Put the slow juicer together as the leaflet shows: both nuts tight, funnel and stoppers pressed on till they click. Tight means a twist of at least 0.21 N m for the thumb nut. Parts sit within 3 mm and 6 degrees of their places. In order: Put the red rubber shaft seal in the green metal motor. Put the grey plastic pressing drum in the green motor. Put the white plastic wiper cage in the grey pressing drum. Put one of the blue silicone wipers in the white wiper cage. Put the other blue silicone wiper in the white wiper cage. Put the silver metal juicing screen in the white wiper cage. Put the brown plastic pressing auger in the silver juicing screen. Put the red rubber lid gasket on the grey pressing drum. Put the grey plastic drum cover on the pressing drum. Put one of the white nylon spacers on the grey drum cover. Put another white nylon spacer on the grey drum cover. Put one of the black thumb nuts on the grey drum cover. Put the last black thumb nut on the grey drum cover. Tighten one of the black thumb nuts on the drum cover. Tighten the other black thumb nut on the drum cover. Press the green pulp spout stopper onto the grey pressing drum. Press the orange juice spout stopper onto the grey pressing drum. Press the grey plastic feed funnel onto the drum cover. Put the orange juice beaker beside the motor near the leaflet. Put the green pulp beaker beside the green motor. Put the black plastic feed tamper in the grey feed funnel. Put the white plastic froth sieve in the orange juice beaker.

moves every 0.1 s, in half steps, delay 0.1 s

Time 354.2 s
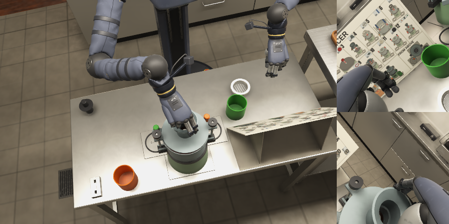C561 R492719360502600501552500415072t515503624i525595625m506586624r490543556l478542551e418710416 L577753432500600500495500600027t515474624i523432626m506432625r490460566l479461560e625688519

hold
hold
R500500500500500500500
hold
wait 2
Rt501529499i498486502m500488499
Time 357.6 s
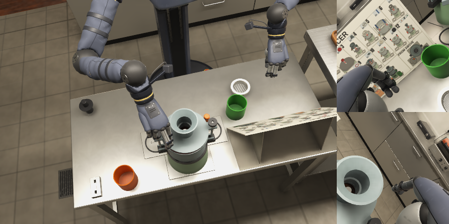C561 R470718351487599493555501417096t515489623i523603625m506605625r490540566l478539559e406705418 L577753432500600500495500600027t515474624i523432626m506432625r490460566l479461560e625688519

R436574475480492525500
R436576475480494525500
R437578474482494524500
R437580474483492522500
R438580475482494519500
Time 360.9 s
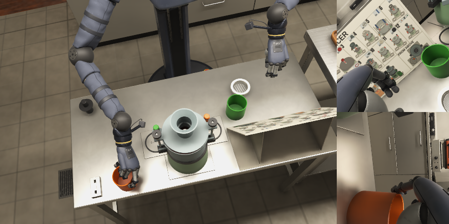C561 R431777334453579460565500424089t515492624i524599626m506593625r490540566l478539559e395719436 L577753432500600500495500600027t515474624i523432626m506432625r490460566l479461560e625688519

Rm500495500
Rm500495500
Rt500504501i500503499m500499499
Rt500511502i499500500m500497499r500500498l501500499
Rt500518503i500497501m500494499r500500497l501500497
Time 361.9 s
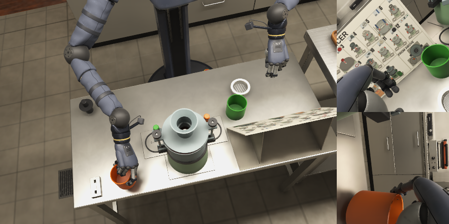C561 R431768334453578460565500424078t516499626i523594628m506590625r490540561l479539556e392715435 L577753432500600500495500600027t515474624i523432626m506432625r490460566l479461560e625688519

R500394500t498510501l501501498
R502392501r500501497l500501498
R502392501
R500392503l500500498
R499392504r499501498l500501498
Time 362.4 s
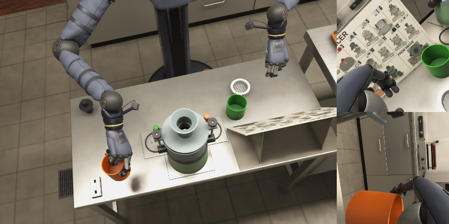C561 R431739334453579460565500424078t516499626i523593628m506589625r490541558l479541553e386705432 L577753432500600500495500600027t515474624i523432626m506432625r490460566l479461560e625688519

R501394511
R504398521500498500500
R507416536m500488499r500502499
R509440553500498500500
R518468572
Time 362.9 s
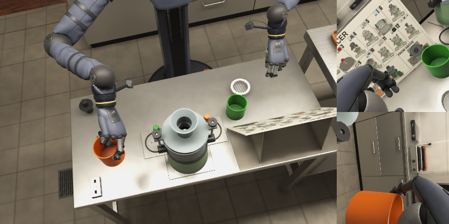C561 R433713341454578459566499425078t516499626i523593628m506590625r490542556l478542551e383696430 L577753432500600500495500600027t515474624i523432626m506432625r490460566l479461560e625688519

R527494586503496500500e473482522
R535516595503494500500
R539528596500494500500
R544536593500494500500
R551542588503492500500
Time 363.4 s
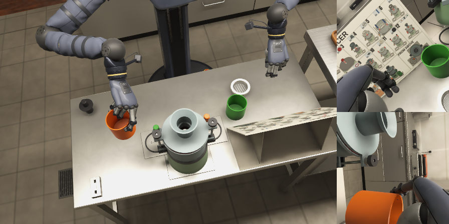C561 R442714365456578456569499428078t515499626i523593628m506590625r490543556l478542551e376692436 L577753432500600500495500600027t515474624i523432626m506432625r490460566l479461560e625688519

R555546583503492500500
R558546578500492500500
R562548573500492500500
R564550570500490500500
R568550566500490500500
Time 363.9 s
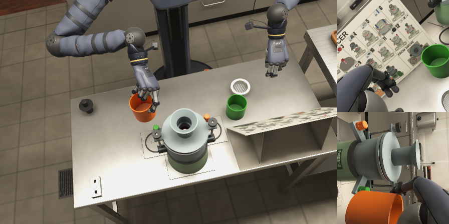C561 R458727386460579453575499434078t515499626i523593628m506590625r490543556l478542551e380702437 L577753432500600500495500600027t515474624i523432626m506432625r490460566l479461560e625688519

R573552559502490501500
R578552553502490501500
R581554545500490500500e571560497
R583554539500490500500
R587552532500492500500
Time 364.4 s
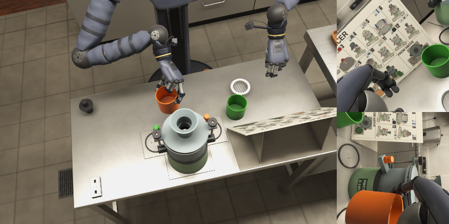C561 R479741401464578450581500441078t515499626i523593628m506590625r490543556l478542551e397721436 L577753432500600500495500600027t515474624i523432626m506432625r490460566l479461560e625688519

R590554524501492498500
R592554516501492498500
R590552504500492500500
R591552494500494500500e575520498
R589552483500494500500e572512495
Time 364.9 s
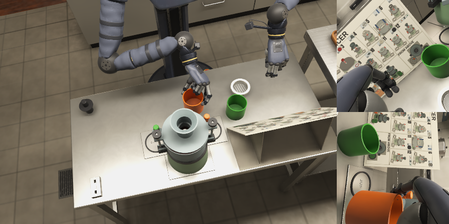C561 R504756405467579448585500447078t515499626i523593628m506590625r490543556l478542551e419733437 L577753432500600500495500600027t515474624i523432626m506432625r490460566l479461560e625688519

R588550472500494497500e569508496
R573546461500496497500t498509501e556502493
R551540451501496498500
R519530449
R488518453
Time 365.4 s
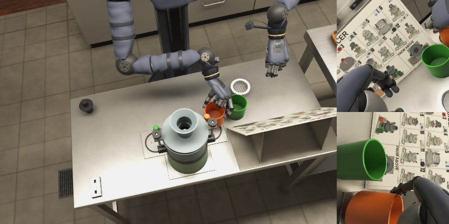C561 R523769395469579447587500450078t515498626i523593628m506589625r490543556l478542551e436734435 L577753432500600500495500600027t515474624i523432626m506432625r490460566l479461560e625688519

R472512458
R470508467
R477504477
R490502490
hold
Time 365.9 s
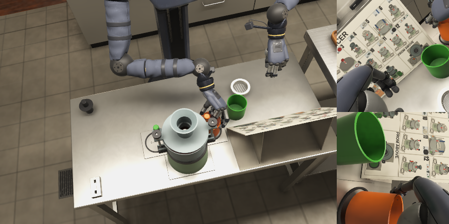C561 R518772386470579447587500450078t515498625i523593628m506589625r490543556l478542551e432733433 L577753432500600500495500600027t515474624i523432626m506432625r490460566l479461560e625688519

hold
hold
R499500502497500500500
R503502502494500501500
R505502504494500501500
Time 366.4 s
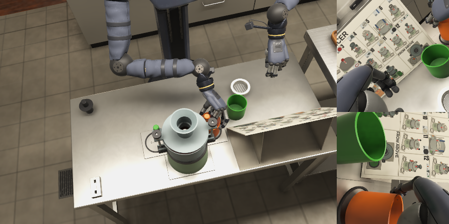C561 R518772386470578446587499451078t515498625i523593628m506589625r490543556l478542551e431733433 L577753432500600500495500600027t515474624i523432626m506432625r490460566l479461560e625688519

R505502504493500502500
R502506504494500501500
R500508503
R500510500
R500510500t500510502
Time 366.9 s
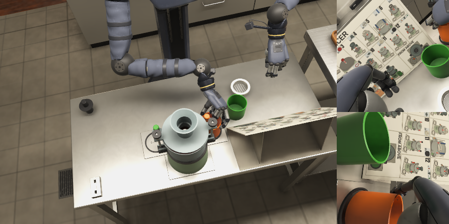C561 R518773387469576442587498451078t515498625i523593628m506589625r490543556l478542551e432734435 L577753432500600500495500600027t515474624i523432626m506432625r490460566l479461560e625688519

R500510503
R502508501
R500506500
hold
hold
Rt501507501m500491500
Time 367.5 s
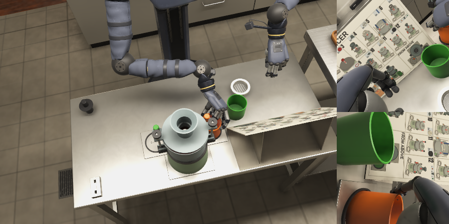C561 R519775387469576442587498451079t514498626i523593628m506590626r490543556l478542551e433734435 L577753432500600500495500600027t515474624i523432626m506432625r490460566l479461560e625688519

Rt501502500m500497500
Rt500499500i500501500m500501500
Rt500497500i500502500m500502500
Rt500497500m500503500
Rt500498500m500504500
hold
R500500500t501497499i500503499m500508499r500499502l500499501
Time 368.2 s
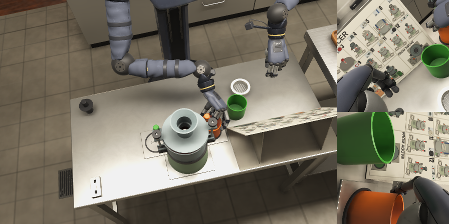C561 R518776387469576442587498451086t514494625i523595627m506594626r490543556l478542551e432734436 L577753432500600500495500600027t515474624i523432626m506432625r490460566l479461560e625688519

Ri500505499m500510500
Ri500505499m500509500r500497503l501497503
Rt500497500i500505499r500499505l501499505
Ri500504499r500499504l500499504
Rt500498500r500500503l500500502
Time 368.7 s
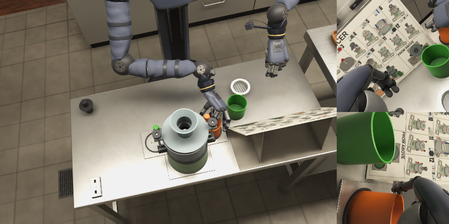C561 R518776387469576442587498451096t514491624i523602626m506605626r490541561l479539556e432734436 L577753432500600500495500600027t515474624i523432626m506432625r490460566l479461560e625688519

Rt501498500i501503499r500500502l500500502
Rr500500502
Rr500500502
R500496500r500500502l501500502
R502480501r500500502
R505460504r500500502
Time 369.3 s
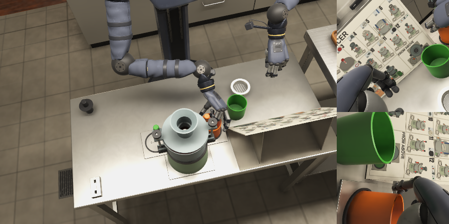C561 R518776387469576442587498451096t515489623i524605625m506605626r490541564l478539558e432734435 L577753432500600500495500600027t515474624i523432626m506432625r490460566l479461560e625688519

R507442508507500498500l500500501e503486480
R510432510512500494500e503482477
R514436511521500489500
R521446516528500486500
R525460517531500483500
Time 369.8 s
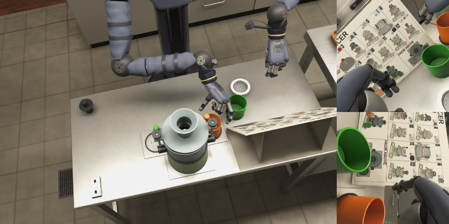C561 R521761389473582450587498451096t516489623i524605625m506605626r490541566l479539560e433731431 L577753432500600500495500600027t515474624i523432626m506432625r490460566l479461560e625688519

R526474518531498483500
R526486518531498483500
R526494518532500482500
R525500517533500483500
R523504516532500485500
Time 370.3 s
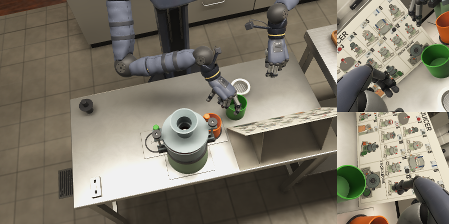C561 R529755395488596476587498451096t516489623i524605625m506605626r490541566l479539560e437730430 L577753432500600500495500600027t515474624i523432626m506432625r490460566l479461560e625688519

R525506514531500483500
R525508514531500483500
R525512517531500483500
R528518519531500483500
R533524523531500483500
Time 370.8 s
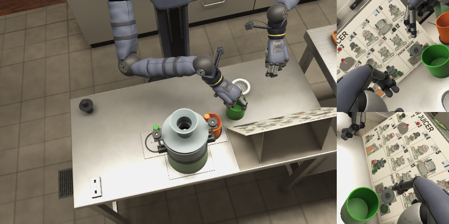C561 R536757401504600506587500451096t516489623i524605625m506605626r490541566l479539560e440732432 L577753432500600500495500600027t515474624i523432626m506432625r490460566l479461560e625688519

R534530524528500484500
R528534519523500487500
R519532512516500492500
R508520506508500496500
hold
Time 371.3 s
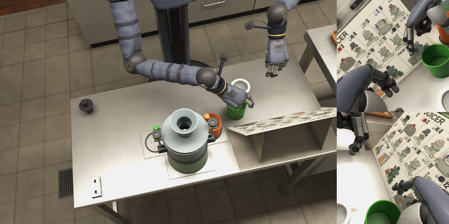C561 R545765407516594529587500451096t516489623i524605625m506605626r490541566l479539560e445735437 L577753432500600500495500600027t515474624i523432626m506432625r490460566l479461560e625688519

hold
hold
R500522500
R501542498
R500548500
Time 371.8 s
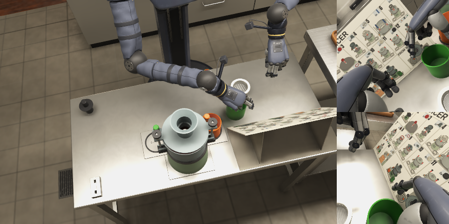C561 R545769407516594530587500451096t516489623i524605625m506605626r490541566l479539560e445736438 L577753432500600500495500600027t515474624i523432626m506432625r490460566l479461560e625688519

R500542500
R499526502
R498508499
hold
hold
R500500500t499508501i500494500m500497499
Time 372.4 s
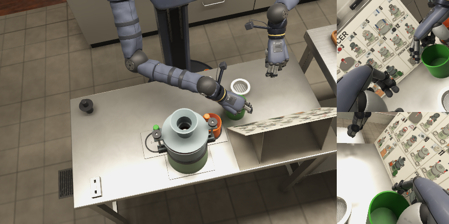C561 R545776407516594530587500451096t516489623i524605625m506605626r490541566l479539560e445737440 L577753432500600500495500600027t515474624i523432626m506432625r490460566l479461560e625688519

Rt499509501m500496499
Ri500494501m500496500
Rt500505500i500494500m500495500
Rt500505500i500494500m500494500
Rt500505500
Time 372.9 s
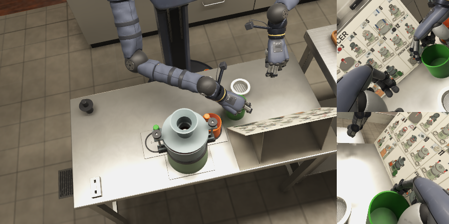C561 R545776407516594530587500451083t515499624i524595626m506599625r490541566l479539560e445737440 L577753432500600500495500600027t515474624i523432626m506432625r490460566l479461560e625688519

Rt500503500m500495500
Rt501500500m500495500
Ri500499500m500495500
Rm500495500
Rt500506500i500497500m500499500
Rt500513501i499493501m500497500r500500498l500500498
Rt500520500i499490501m500494500r500500497
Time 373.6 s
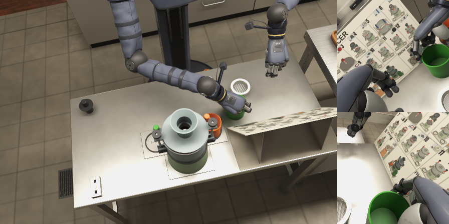C561 R545777407516594530587500451078t515500624i524593625m506592625r490541566l479539560e445737440 L577753432500600500495500600027t515474624i523432626m506432625r490460566l479461560e625688519

Rt500520500i499490501m500491500l501500497
R499496502i499489501r500500497
R497484500r500500497l501501497
R490470503500502500500t501519500m500491499
R468462508500504500500r500500497l500500498
